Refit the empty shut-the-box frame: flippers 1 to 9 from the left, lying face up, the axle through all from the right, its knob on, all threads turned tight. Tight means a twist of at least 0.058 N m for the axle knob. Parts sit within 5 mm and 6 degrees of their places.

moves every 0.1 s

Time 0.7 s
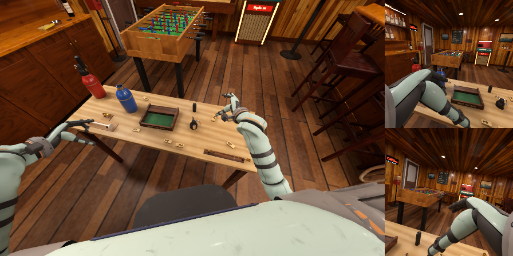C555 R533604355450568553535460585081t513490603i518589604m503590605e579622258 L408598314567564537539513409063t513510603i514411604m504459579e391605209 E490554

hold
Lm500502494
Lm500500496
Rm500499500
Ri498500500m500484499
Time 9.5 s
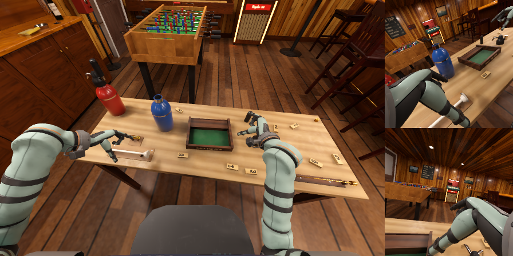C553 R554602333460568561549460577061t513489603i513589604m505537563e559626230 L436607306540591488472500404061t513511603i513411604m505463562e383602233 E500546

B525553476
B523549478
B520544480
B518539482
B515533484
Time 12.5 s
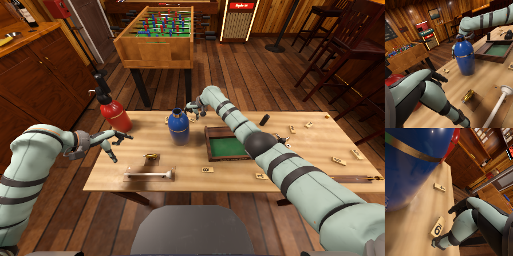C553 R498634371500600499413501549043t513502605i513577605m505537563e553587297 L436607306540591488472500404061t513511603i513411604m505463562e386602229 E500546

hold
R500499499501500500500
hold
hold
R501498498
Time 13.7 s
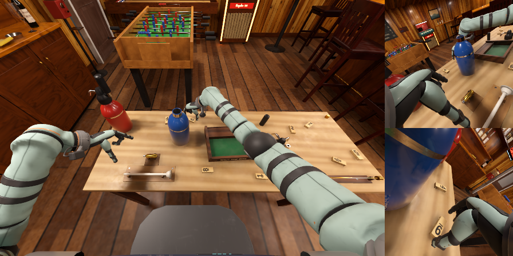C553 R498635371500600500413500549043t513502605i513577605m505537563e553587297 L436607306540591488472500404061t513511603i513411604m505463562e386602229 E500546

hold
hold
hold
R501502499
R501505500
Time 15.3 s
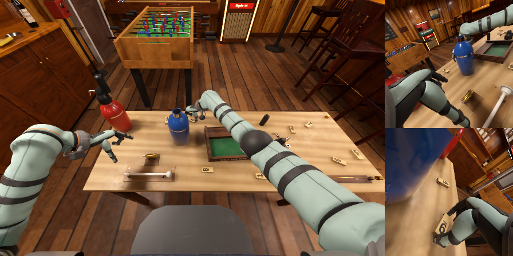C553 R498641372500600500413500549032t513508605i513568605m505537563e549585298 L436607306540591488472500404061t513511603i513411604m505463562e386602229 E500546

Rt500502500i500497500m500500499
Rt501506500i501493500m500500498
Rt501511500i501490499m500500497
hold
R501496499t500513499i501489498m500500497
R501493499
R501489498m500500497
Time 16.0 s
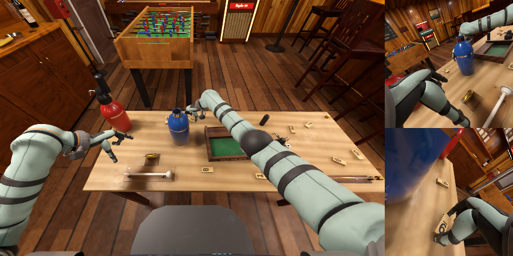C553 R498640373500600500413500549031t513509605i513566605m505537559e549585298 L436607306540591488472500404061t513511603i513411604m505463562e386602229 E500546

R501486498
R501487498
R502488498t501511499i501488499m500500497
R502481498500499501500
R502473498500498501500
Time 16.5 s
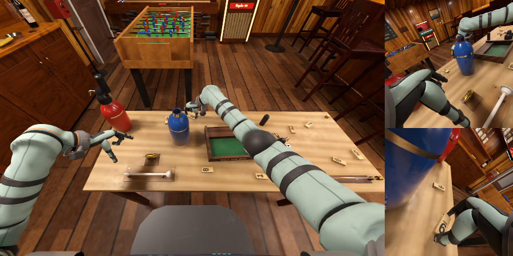C553 R498632372500600500412500548030t513509605i513566605m505537555e552585298 L436607306540591488472500404061t513511603i513411604m505463562e386602229 E500546

R506472494500493500500m500501498
R512476490500486500500
R519485484500477500500
R525493479499469500500
R528497475499463500500
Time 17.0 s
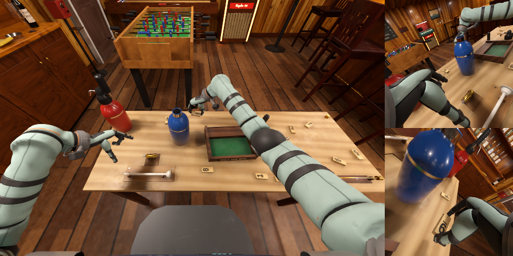C553 R506623366500600500401500516031t513509605i513566606m505538553e559585299 L436607306540591488472500404061t513511603i513411604m505463562e386602229 E500546

R531498474500460500500
R531499473500459500500
R531499473499459500500
R531499473499459500500
R532498473499458500500
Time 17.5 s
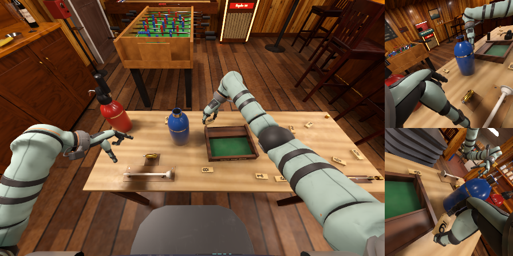C553 R520623354500600501414500450031t513509605i513566606m505538553e564583300 L436607306540591488472500404061t513511603i513411604m505463562e386602229 E500546

R532498473499458500500e515491503
R531499474500459499500e525485504
R532499474499459499500e530480504
R532499473498459500500e531477503
R532500473499460500500e530476501
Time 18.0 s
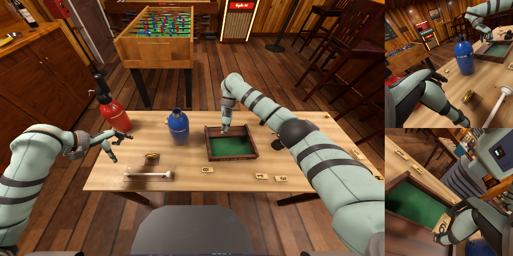C553 R539622339500600501483501402031t513509605i513566606m505538553e579575301 L436607306540591488472500404061t513511603i513411604m505463562e386602229 E500546

R531500473499461500500e528477499
R527505476498465499500e522482497
R523511480498471499500e516490497
R516515486499480500500e509498497
R509517492499489500500e503505497
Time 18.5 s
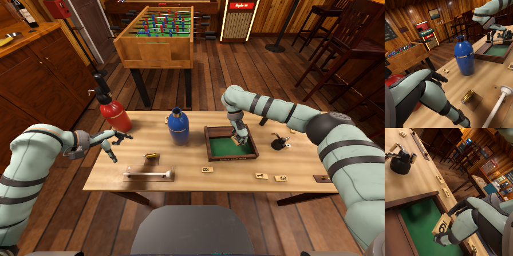C553 R552626328500600500538500408031t513509605i513566606m505538553e591568299 L436607306540591488472500404061t513511603i513411604m505463562e386602229 E500546

R504512496500495500500e499505499
R501506498e498502500
hold
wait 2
R501499499
hold
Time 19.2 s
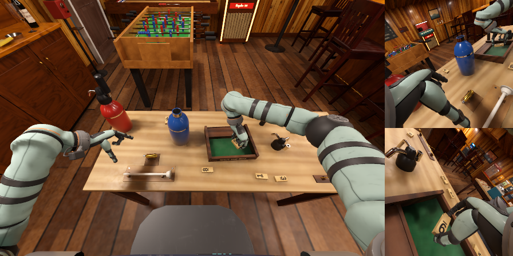C553 R553632327500600500544500410031t513509605i513566606m505538553e591570299 L436607306540591488472500404061t513511603i513411604m505463562e386602229 E500546

hold
R500503499
R500507500e495503501
R500511500e494503502
R499513500501500499500
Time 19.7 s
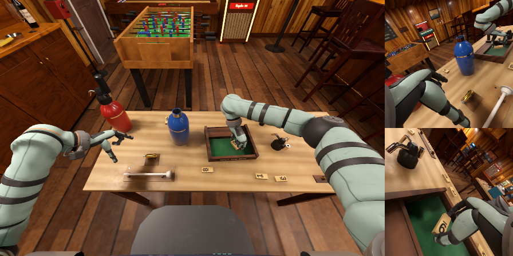C553 R553636327500600500544500410031t513509605i513566606m505538553e589571299 L436607306540591488472500404061t513511603i513411604m505463562e386602229 E500546

R499512500
R500508500t500509499i500491499
R500504500t500503500i500497500
Rt500499500i500501500
Rt500499500
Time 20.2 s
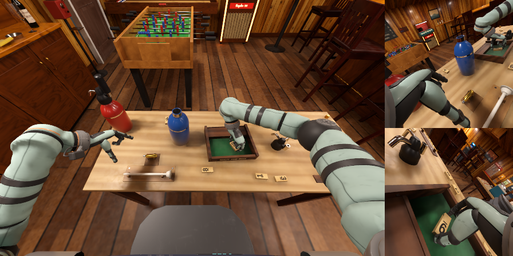C553 R553639328501600501544500410033t513507605i513568606m505538553e587574299 L436607306540591488472500404061t513511603i513411604m505463562e386602229 E500546

R500500500t500498500i500502500
Rt500498500i500502500
Rt500494500i500507500m500500501
Rt500496500m500499504
R501498499t500498500m500500505
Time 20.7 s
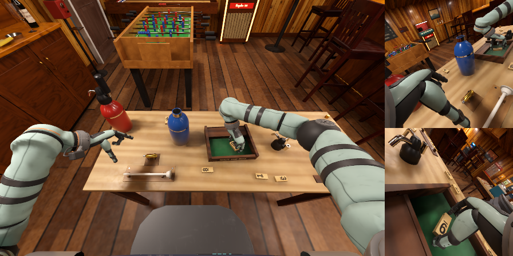C553 R552640328501600501544500410040t513503605i513573606m505538554e587574299 L436607306540591488472500404061t513511603i513411604m505463562e386602229 E500546

Rm500500505
R501495499t500501500m500500505
R501491499m500499504
R501486499m500499503
R501483499t500499500i500502500
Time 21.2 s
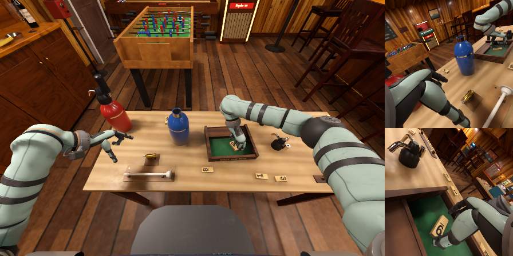C553 R553635328501600501544500410040t513503605i513575606m505536562e588571299 L436607306540591488472500404061t513511603i513411604m505463562e386602229 E500546

R500485499m500500501
R500487499
R501478499
R502468499500501500500e504470506
R502463500500505500500
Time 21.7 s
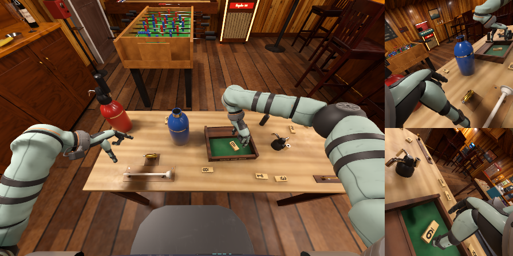C553 R553625328501600501544501410042t513503605i513577606m505537562e591561301 L436607306540591488472500404061t513511603i513411604m505463562e386602229 E500546

R503464502500510499500
R507475504500518498500
R509487506500526497500
R511494508500533496500
R513497509500538495500
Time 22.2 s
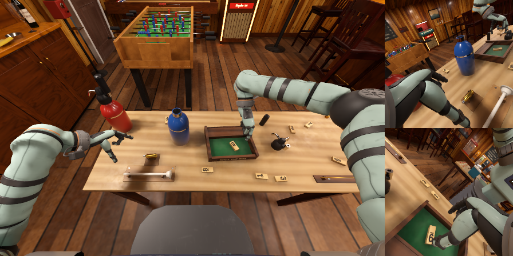C553 R557614331506600500505500400042t513503605i513577606m505537562e594551301 L436607306540591488472500404061t513511603i513411604m505463562e386602229 E500546

R513499509499540495500e511511493
R512499507499541495500e514517491
R512499505498542495500e515510490
R511499504497542496500
R510499502497541497500
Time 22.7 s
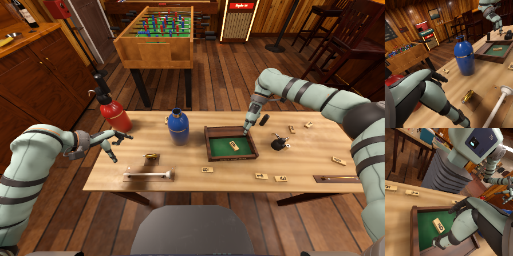C553 R563614335512598487426500433042t513503605i513577606m505537562e602555296 L436607306540591488472500404061t513511603i513411604m505463562e386602229 E500546

R509499500496541497500
R508499498495541498500
R507499496495541499500
R505499493495541500500e527492473
R504499490495541500500
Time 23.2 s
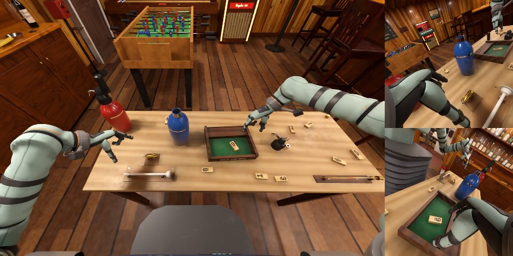C553 R567614333498596472400500507042t513503605i513577606m505537562e616553284 L436607306540591488472500404061t513511603i513411604m505463562e386602229 E500546

R503499488495542501500
R502498486496542502500
R501498484496541503500
R501499483496540504500
R500500483497538504500e511478473
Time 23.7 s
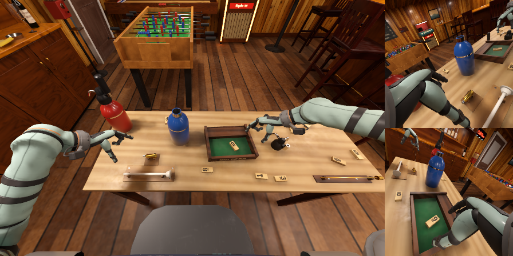C553 R567614326473593476435501576042t513503605i513577606m505537562e629545264 L436607306540591488472500404061t513511603i513411604m505463562e386602230 E500546

R499499484498535504500
R498498487499528503500
R497498491499519502500
R493499496502508495500
R489501501505500486500
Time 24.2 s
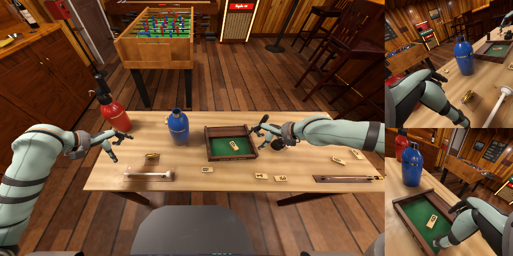C553 R565615321468594488466501594042t513503605i513577606m505537562e631536258 L436607306540591488472500404061t513511603i513411604m505463562e386602230 E500546

R484507505508496477500
R480514508511495470500
R478520510514496467500e478529547
R477524509515496467500e471534551
R480524507514495472500e468535544
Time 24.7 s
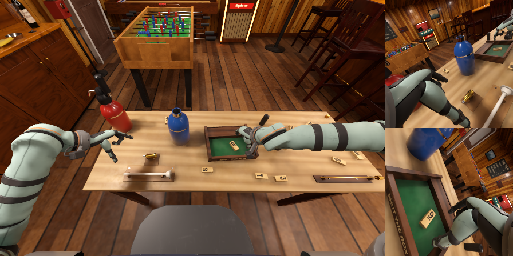C553 R555625326523597510458500591042t513503605i513577606m505537562e621548278 L436607306540591488472500404061t513511603i513411604m505463562e386602229 E500546

R485521504511496478500
R492513501506498488500
R498506499502499496500
hold
hold
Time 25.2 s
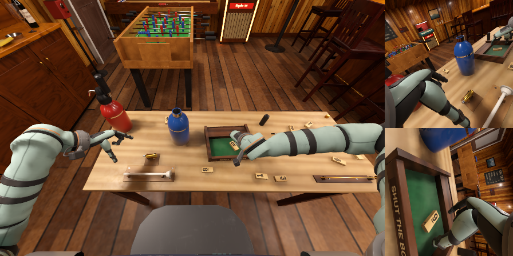C553 R553630327537591519455500589042t513503605i513577606m505537562e613558286 L436607306540591488472500404061t513511603i513411604m505463562e386602229 E500546

hold
hold
R500499499
R500499499
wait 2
R500503499500501500500
R499509500
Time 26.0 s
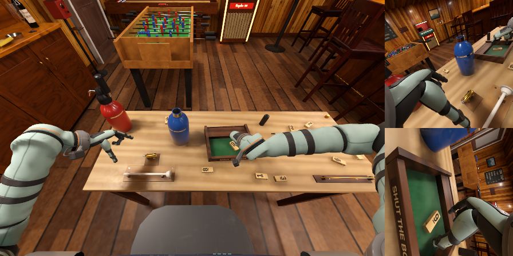C553 R552632328537591518456500590042t513503605i513577606m505537562e613558286 L436607306540591488472500404061t513511603i513411604m505463562e386602229 E500546

R499514500
R499516500500501500500
R499514500
R500510500t500501500i500499500
R500504500t500504500i500496500
